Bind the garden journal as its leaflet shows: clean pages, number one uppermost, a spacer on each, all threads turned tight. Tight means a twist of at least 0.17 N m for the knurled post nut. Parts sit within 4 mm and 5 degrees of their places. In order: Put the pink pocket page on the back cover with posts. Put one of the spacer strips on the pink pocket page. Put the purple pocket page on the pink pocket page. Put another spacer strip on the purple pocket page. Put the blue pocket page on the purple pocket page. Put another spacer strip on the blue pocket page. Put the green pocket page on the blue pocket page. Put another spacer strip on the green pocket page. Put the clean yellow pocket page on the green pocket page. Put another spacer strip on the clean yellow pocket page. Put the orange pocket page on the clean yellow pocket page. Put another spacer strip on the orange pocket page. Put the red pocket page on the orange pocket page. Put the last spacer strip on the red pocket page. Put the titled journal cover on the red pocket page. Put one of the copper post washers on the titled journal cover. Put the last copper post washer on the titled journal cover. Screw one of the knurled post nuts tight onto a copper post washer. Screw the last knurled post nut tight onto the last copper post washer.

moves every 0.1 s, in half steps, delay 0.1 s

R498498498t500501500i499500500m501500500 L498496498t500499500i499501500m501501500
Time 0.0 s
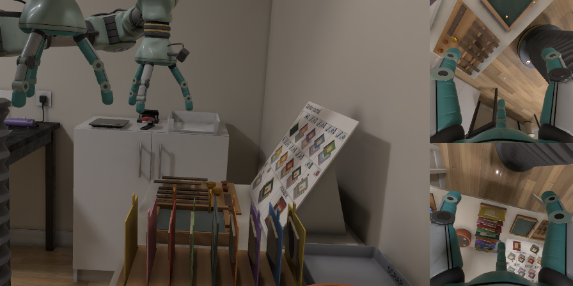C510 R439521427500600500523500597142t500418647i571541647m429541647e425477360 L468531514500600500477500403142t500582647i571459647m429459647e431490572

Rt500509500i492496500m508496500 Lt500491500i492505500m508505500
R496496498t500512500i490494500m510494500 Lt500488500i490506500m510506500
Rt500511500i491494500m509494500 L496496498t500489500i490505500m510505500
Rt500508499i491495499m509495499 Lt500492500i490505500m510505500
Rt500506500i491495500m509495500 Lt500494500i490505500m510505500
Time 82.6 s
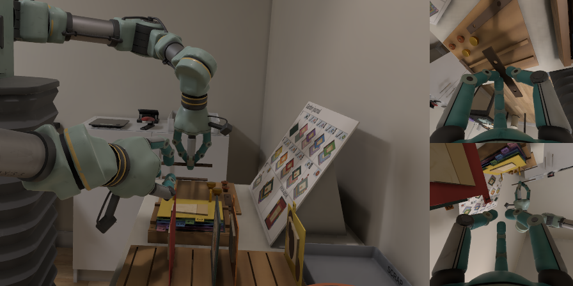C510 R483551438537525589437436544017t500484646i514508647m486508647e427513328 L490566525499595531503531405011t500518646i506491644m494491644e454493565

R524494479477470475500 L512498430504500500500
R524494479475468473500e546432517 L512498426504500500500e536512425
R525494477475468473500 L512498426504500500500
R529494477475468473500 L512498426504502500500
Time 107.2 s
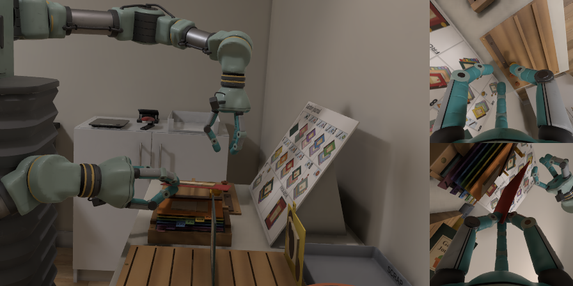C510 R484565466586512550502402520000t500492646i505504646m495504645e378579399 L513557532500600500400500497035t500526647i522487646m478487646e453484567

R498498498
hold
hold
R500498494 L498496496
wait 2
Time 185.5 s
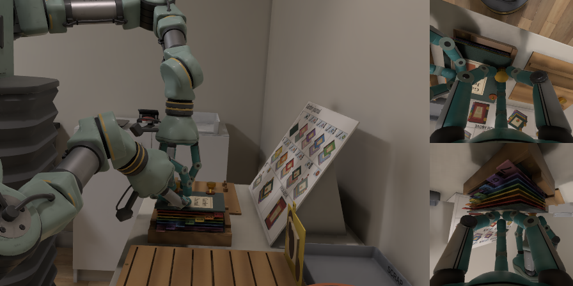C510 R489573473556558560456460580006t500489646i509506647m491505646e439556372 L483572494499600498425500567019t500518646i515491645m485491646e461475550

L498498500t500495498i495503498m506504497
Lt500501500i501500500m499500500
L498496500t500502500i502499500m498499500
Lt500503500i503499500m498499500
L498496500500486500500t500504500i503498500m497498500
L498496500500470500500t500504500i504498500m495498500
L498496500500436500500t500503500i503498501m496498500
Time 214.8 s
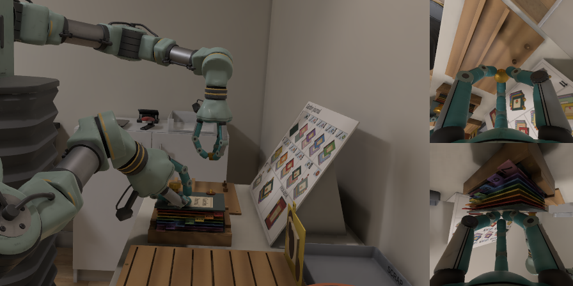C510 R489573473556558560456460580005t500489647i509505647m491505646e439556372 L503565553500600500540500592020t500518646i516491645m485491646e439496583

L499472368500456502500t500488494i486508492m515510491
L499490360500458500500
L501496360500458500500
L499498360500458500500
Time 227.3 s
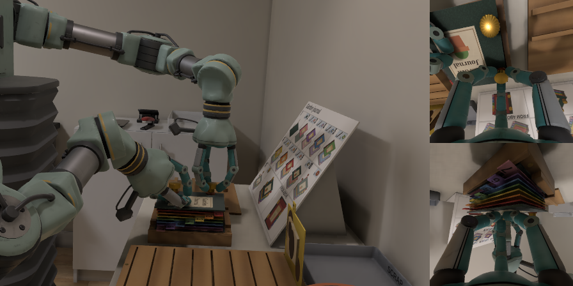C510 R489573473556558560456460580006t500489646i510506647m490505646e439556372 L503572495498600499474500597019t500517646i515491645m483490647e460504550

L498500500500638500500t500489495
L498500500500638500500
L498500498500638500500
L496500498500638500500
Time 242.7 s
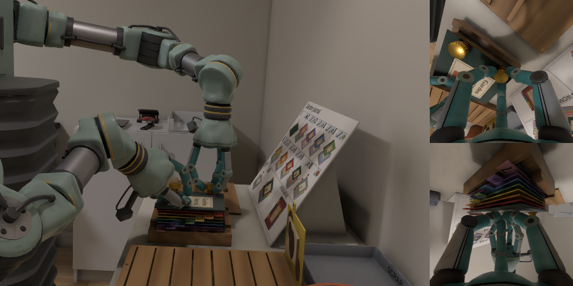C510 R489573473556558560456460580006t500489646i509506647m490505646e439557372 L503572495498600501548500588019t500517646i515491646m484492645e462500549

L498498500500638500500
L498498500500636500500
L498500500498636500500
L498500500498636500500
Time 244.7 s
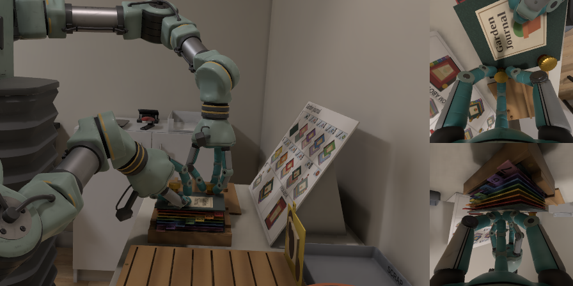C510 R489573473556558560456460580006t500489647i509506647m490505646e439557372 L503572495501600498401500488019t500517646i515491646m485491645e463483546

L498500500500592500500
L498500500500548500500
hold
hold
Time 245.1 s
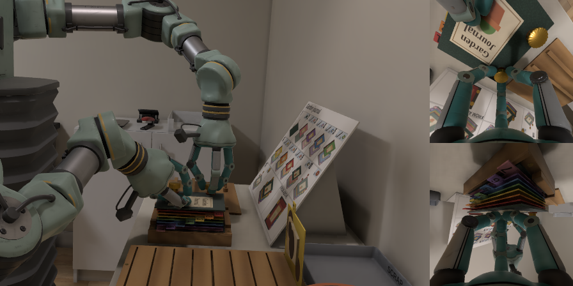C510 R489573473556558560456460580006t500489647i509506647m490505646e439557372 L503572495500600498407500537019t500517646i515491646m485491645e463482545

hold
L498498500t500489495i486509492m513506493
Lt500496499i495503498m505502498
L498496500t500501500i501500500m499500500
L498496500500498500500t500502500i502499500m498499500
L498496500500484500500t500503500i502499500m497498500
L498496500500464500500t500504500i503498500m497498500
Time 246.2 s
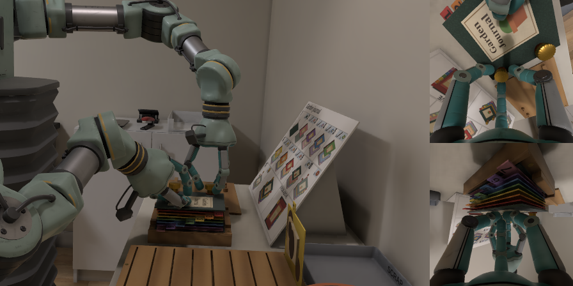C510 R489573473556558560456460580006t500489646i509506647m490505646e439557372 L503572495500600498400500494031t500524646i520488646m480489646e463482545

Rt500495501 L498498500500366500500
L498498500500366500500
L498498500500366500500
Rt500495502 L498498500500366500500
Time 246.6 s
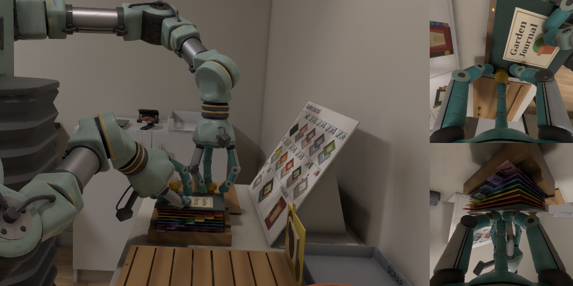C510 R489573473556558560456460580006t500489646i509506646m490505646e439557372 L503572495501600499434500425034t500525646i522488646m478488647e463484546

L496498500500366500500
Rt500495503 L498496500500368500500
L498496500502368500500
L498498500502368500500
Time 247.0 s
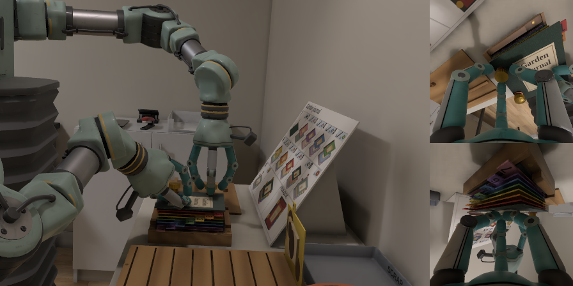C510 R489573473556558560456460580006t500489646i509506646m490505646e439557372 L503572495502600500508500400034t500525646i522488646m478488647e463486547

L498498500502366500500
L498498500500366500500
Rt500496502 L498496500500366498500
L498498500500366500500
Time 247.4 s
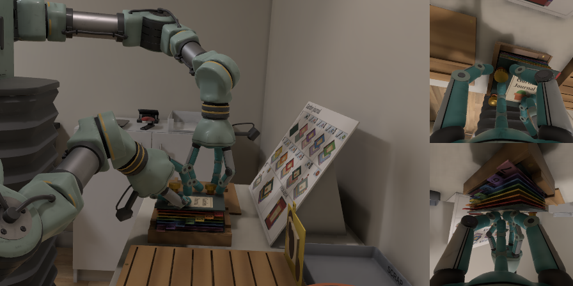C510 R489573473556558560456460580006t500489646i509506646m490505646e439557372 L503572495501600502577500436034t500525646i522488646m478488647e463488547

L498498500500366500500
L498498500500366500500
L498498500500368500500
L498498500500368500500e500532498
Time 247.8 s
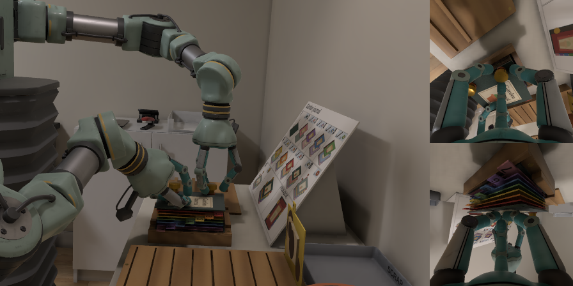C510 R489573473556558560456460580006t500489646i509506646m490505646e439557372 L503572495500600502599500511034t500525646i522488646m478488647e463492548

L498498502502368500500
L498498502500366500500
L498498502500366500500
L498498500500366500500
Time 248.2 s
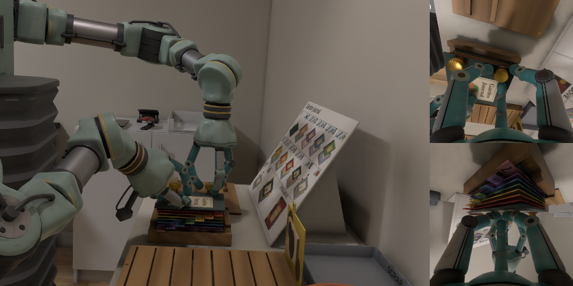C510 R489573473556558560456460580006t500489646i509506646m490505646e439556372 L503572495498600501562500579034t500525646i522488646m478488647e462497548

L498498500500366500500
Rt500495503 L498498500500366500500
L498498500500368500500
L498498500500368500500
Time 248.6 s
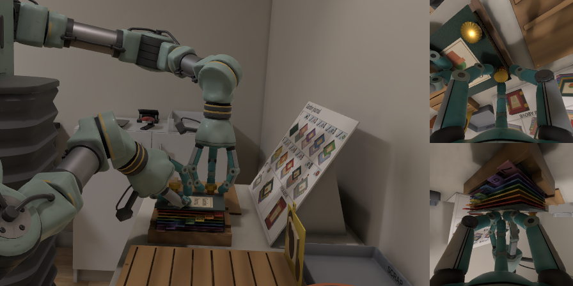C510 R489573473556558560456460580006t500490647i509506646m490505646e439556372 L503572495498600499487500599034t500525646i522488646m478488647e461502550

L498498500500368500500
L498498502500374500500
L498498502500410500500
Rt500494502
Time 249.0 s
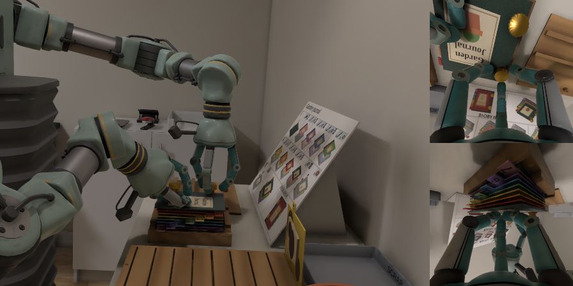C510 R489573473556558560456460580006t500490647i509506646m490505646e439556372 L503572495499600498422500562034t500525646i522488646m478488647e460507550

R498500500 L498498500
hold
L498498500500500500500
R500502500 Lt500497500i497502500m504502500
Rt500495501 Lt500489500i490505500m511506500
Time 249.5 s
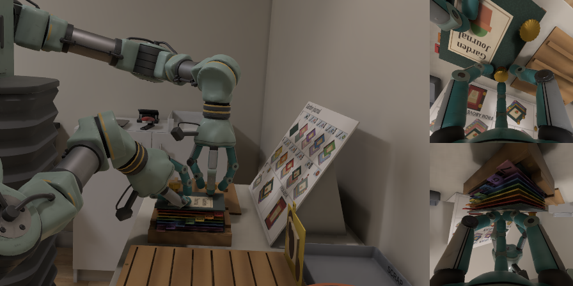C510 R489573473556558560456460580006t500489647i509506646m490505646e439556372 L503572495499600498415500552034t500525646i522488646m478488647e459509550

L498498498t500489500i490505500
Lt500497499i496502498m505503498
R498500500 Lt500490494i486508491m514508491
Lt500482489i477514484m523513483
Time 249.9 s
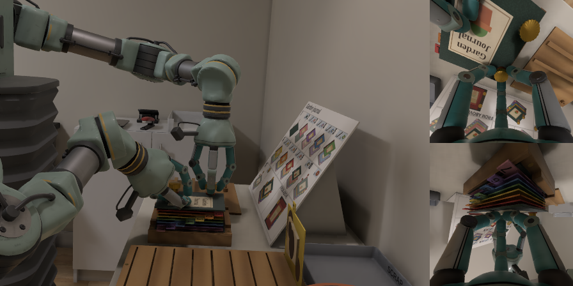C510 R489573473556558560456460580006t500489646i509506646m490505646e439556372 L503572495499600498415500552021t500519647i517490647m484491648e459508550

R498502500t500495503 Lt500479488i474515482m526515481
Li474515482
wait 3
Rt500495502
L498494498500506500500
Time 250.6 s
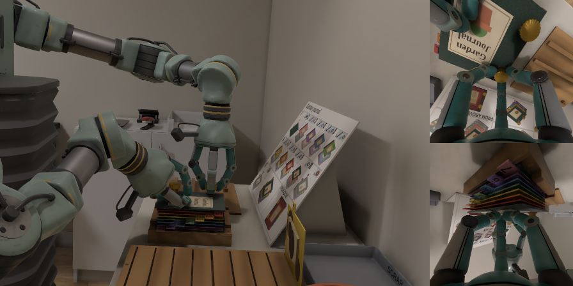C510 R489573473556558560456460580006t500489646i509506646m490505646e439556372 L503572495499600498415500552018t500518645i515491645m486492646e459509550

L498494498500538500500
L498494498500576500500
L498494500500604500500
R498500500 L498496500500616500500
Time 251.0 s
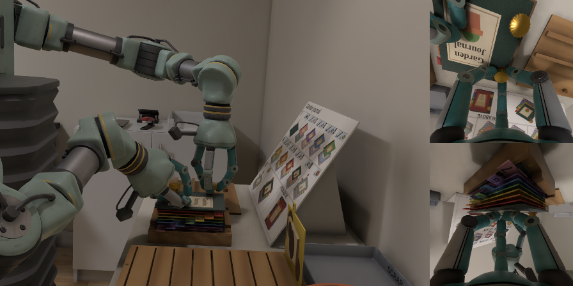C510 R489573473556558560456460580006t500489646i509506646m490505646e439556372 L503572494499600499432500573018t500518645i515491645m485493646e460507550

Rt500495503 L498496500500618500500i476516483m527513482
R498502500 L498496500500618500500
L498494500500618500500
L496496500500618500500
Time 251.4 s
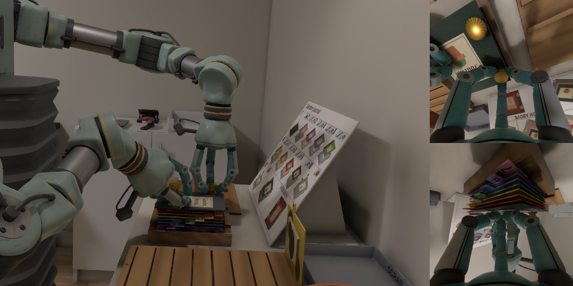C510 R489573473556558560456460580006t500489647i509506646m490505646e439556372 L503572494498600500495500600018t500518645i515491645m485493646e461502549

L498496500500618500500
Rt500495502 L496496500500612500500i476517482m527512482
L498494500500578500500
L498496502500540500500
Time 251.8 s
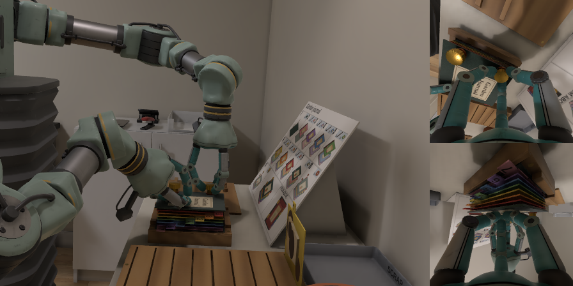C510 R489573473556558560456460580006t500490647i509506646m490505646e439556372 L503572494498600501559500580018t500518645i515491645m485493646e462498548

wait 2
Rt500494502
L498494502500500500500
hold
L498494500500508500500
L498496500500520500500
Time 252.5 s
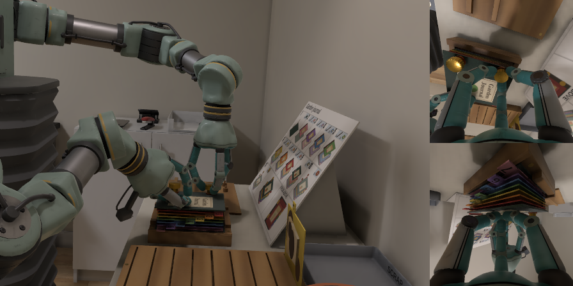C510 R489573473556558560456460580006t500490646i509506646m490505646e439556372 L503572494498600502568500574018t500517645i515491645m485492646e462497548

L498496500500532500500
L498494500500536500500
L498494502500538500500
L498496502500540500500
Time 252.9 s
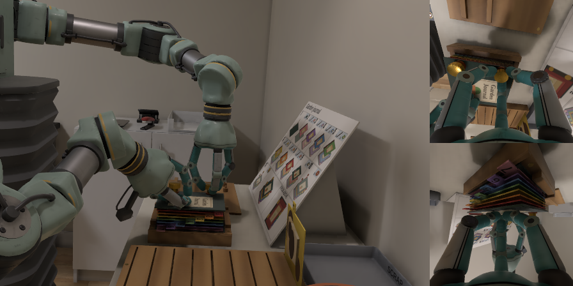C510 R489573473556558560456460580006t500489646i509506646m490505646e439556372 L503572494498600502578500563018t500517645i515491645m485492646e462496548

L498496502500540500500
L498494500500540500500
L498494500500540500500
L498494500500540500500t500480489i476518482m527512482
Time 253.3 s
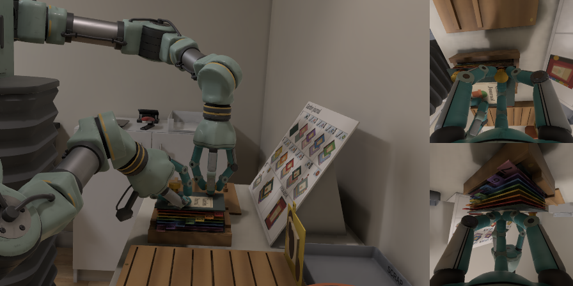C510 R489573473556558560456460580006t500489646i509506646m490505646e439556372 L503572494499600502590500543018t500517645i515491645m485492646e462495547

Rt500494503 L498496502498540498500
L498494502498538500500
L498494502500538500500
L498494500500538500500
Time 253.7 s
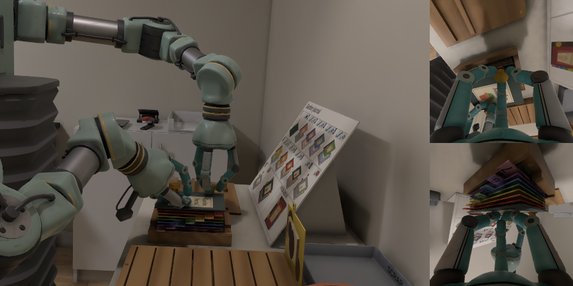C510 R489573473556558560456460580006t500489646i509506646m490505646e439556372 L503572494499600502598500520018t500517645i515491645m485492646e462494548

L498496500500540500500
L498496500500540500500
R498500500 L498494502500540500500
R498502500 L498494500500538500500
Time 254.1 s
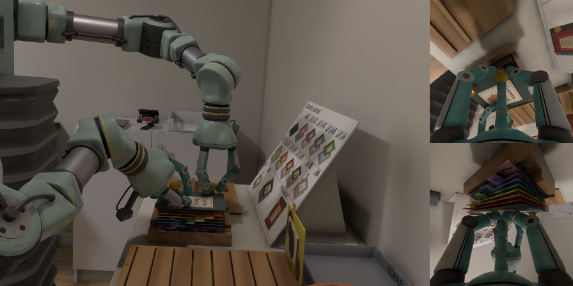C510 R489573473556558560456460580006t500489647i509506646m490505646e439556372 L503572494499600502600501497018t500517645i515491645m486492646e463492547

L498494500500538500500
Rt500494502 L498494500500540498500
L498494500500540498500
L498494502500540500500
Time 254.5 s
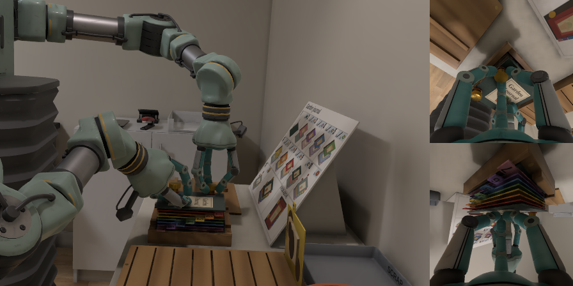C510 R489573473556558560456460580006t500489647i509506646m490505646e439556372 L503572494500600502596500474018t500517645i515491645m486492646e463491547

L498496502500538500500
L498496500500540500500
L498494500500540500500
L498494502500540500500
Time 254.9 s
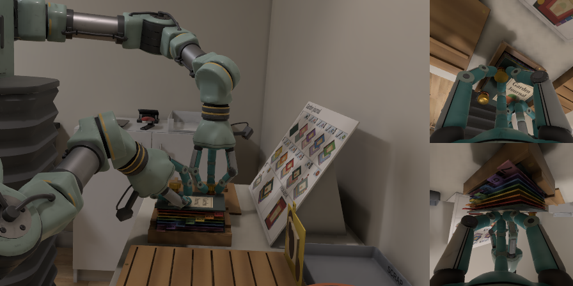C510 R489573473556558560456460580006t500489646i509506646m490505646e439556372 L503572494501600502588500452018t500517645i515491645m486492646e463490547

L498494502500538500500
L498494500500538500500
L498494500500538500500
L498494500500540500500
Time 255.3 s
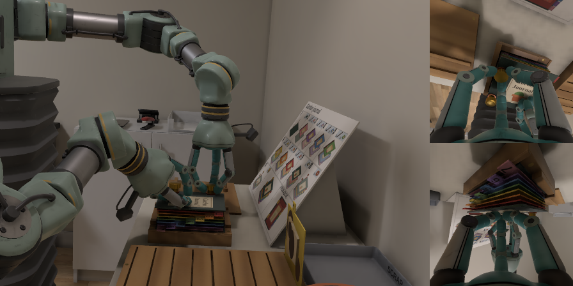C510 R489573473556558560456460580006t500489646i509506646m490505646e439556372 L503572494501600502574501433018t500518645i515491645m485492646e463489547

L498494500500540500500
L498494500500540500500
Rt500495502 L498496500500538500500
L498496500500538500500
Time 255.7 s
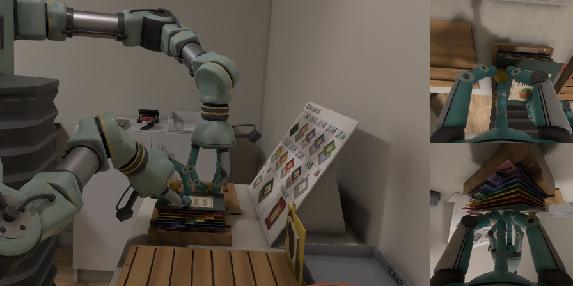C510 R489573473556558560456460580006t500489646i509506646m490505646e439556372 L503572494501600502556501417018t500517645i515491645m486492646e463488547

L498494500498540500500
L498494500498540500500
L498494500500540498500
L498494500500538498500
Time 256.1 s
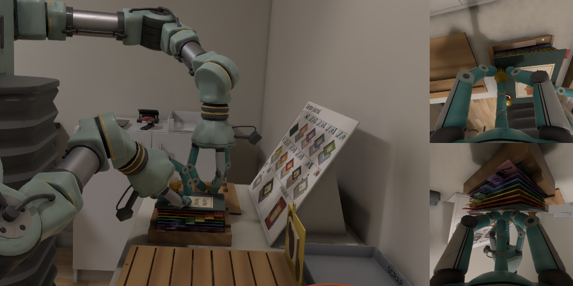C510 R489573473556558560456460580006t500489646i509506646m490505646e439556372 L503572495501600501535500406018t500517645i515491645m486492646e463487547

L498494500500540500500
Rt500495503 L498494500500540500500
L498496500500540500500
L498496500500538500500
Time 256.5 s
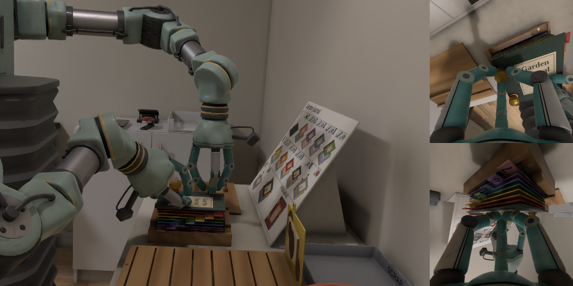C510 R489573473556558560456460580006t500489646i509506646m490505646e439556372 L503572495502600500512500401018t500517645i515491645m486492646e463486547

L498494500500538500500
Rt500495502 L498494500500538500500
L498494500500540500500
R498500500 L498496500500540500500t500479488i476519482
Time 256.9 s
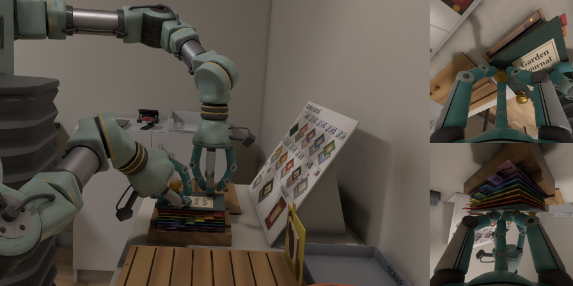C510 R489573473556558560456460580006t500489647i509506646m490505646e439556372 L503572495502600500489500401018t500517645i515491645m486492646e463486547

L498496500500540500500
R498502500 L498494500500540500500
R498502500 L498494500500540500500
L498494498500538500500
